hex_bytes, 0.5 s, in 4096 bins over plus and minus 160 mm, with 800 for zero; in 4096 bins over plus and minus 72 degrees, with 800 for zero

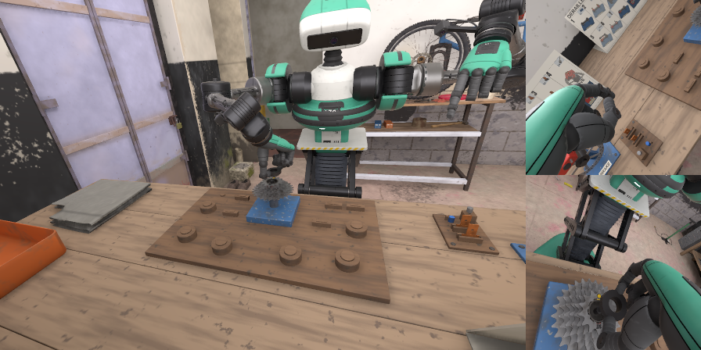R 6 285 597, -1 100 0, 67 0 74, 19, tips 17 23 106, 17 70 108, 7 45 63, -10 42 56, -22 42 51. L 440 140 554, -1 100 0, 67 0 74, 0, tips 33 -78 94, 29 -110 122, 6 -40 64, -10 -38 59, -22 -37 54. Base. Camera 421, -4 43 90, 100 10 0

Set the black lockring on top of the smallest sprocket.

8537C686F8087F66DFF47800800800800800800800800800800800800800800800800800800800800800FFF800800800800800800800800800800800800800800800800800800
